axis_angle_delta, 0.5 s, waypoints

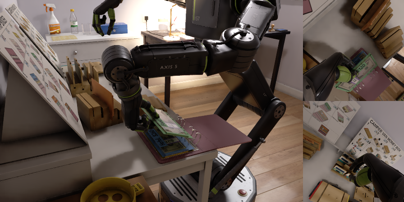R 448 -200 248, 0 0 -100, 100 -6 0, 12, tips 15 34 124, 23 60 126, 6 61 125, -10 40 66, -21 39 59. L 467 289 85, -86 -5 -51, -51 27 82, 0, tips 18 -42 124, 21 -59 127, 4 -55 125, -10 -40 66, -22 -39 59. Base. Camera 752 850 418, -40 -82 -41, -90 44 0

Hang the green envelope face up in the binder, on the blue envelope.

right position: 0.0 0.0 0.0; rotation: 0.98 0.13 -0.15 0.1; gripper: 1.2; thumb: 0.0 0.1 0.0; index: -0.1 0.0 0.0; middle: 0.0 0.0 0.0; ring: 0.0 0.0 0.0; little: 0.0 0.0 0.0
left position: -0.1 0.0 -1.8; rotation: 0.09 1.00 -0.01 3.2; thumb: 0.1 -1.5 -0.6; index: 0.0 0.9 -0.3; middle: 0.1 0.7 -0.4; ring: 0.0 0.0 -0.1; little: 0.0 0.0 0.0
base: 0.0 0.0 0.0
